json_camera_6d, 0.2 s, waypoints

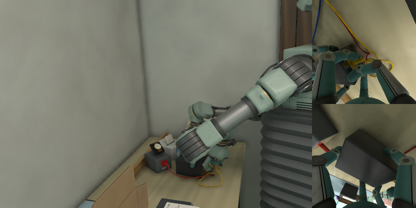R 164 266 1259, -14 99 7, 89 15 -43, 107, tips 0 -61 146, 49 33 147, -58 27 146. L 259 288 1205, -8 84 53, 87 31 -37, 32, tips 0 -27 100, 20 -11 133, -20 -11 133. Base. Camera 625, -8 -97 -24
{"right": {"position": [0.164, 0.266, 1.259], "rotation": [0.440, 0.002, 0.898, 0.887, 0.154, -0.435], "gripper": 0.107, "thumb": [0.000, -0.061, 0.146], "index": [0.049, 0.033, 0.147], "middle": [-0.058, 0.027, 0.146]}, "left": {"position": [0.259, 0.288, 1.205], "rotation": [0.480, -0.437, 0.761, 0.874, 0.314, -0.371], "gripper": 0.032, "thumb": [0.000, -0.027, 0.100], "index": [0.020, -0.011, 0.133], "middle": [-0.020, -0.011, 0.133]}, "base": [0.000, 0.000, 0.000]}

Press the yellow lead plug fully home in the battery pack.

{"right": {"position": [0.166, 0.265, 1.264], "rotation": [0.441, 0.002, 0.897, 0.887, 0.154, -0.436], "gripper": 0.092, "thumb": [0.000, -0.030, 0.143], "index": [0.005, 0.007, 0.135], "middle": [-0.008, 0.004, 0.136]}, "left": {"position": [0.260, 0.298, 1.209], "rotation": [0.480, -0.437, 0.760, 0.874, 0.316, -0.370], "gripper": 0.032, "thumb": [0.000, -0.028, 0.101], "index": [0.020, -0.012, 0.133], "middle": [-0.020, -0.011, 0.133]}, "base": [0.000, 0.000, 0.000]}
